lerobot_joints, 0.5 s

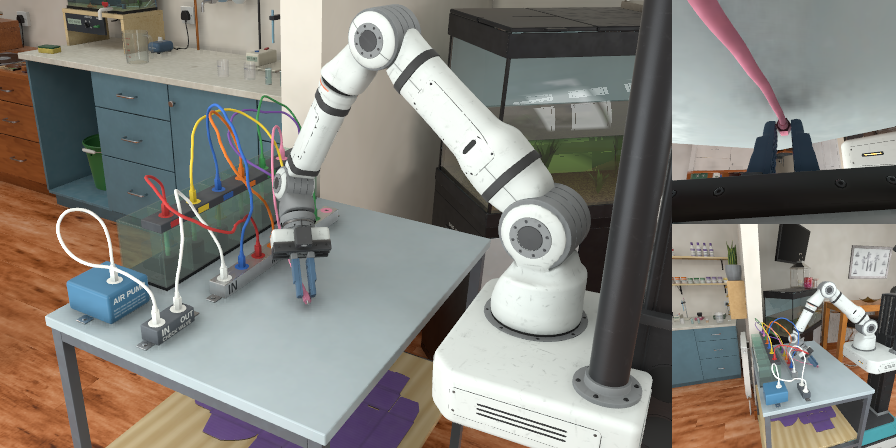R joints 7 43 108 32 69 16, 518 59 31, -48 56 -68, -74 -67 -3, 14. Torso joints 492. Camera -60 984 671, 44 -79 -42, -87 -50 2
{"j1.pos": 7.3, "j2.pos": 42.6, "j3.pos": 107.6, "j4.pos": 32.2, "j5.pos": 69.1, "j6.pos": 16.4, "grip.pos": 12, "t1.pos": 491.9}

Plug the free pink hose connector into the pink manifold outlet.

{"j1.pos": 11.0, "j2.pos": 27.2, "j3.pos": 114.1, "j4.pos": 24.2, "j5.pos": 60.5, "j6.pos": 9.9, "grip.pos": 0, "t1.pos": 491.8}
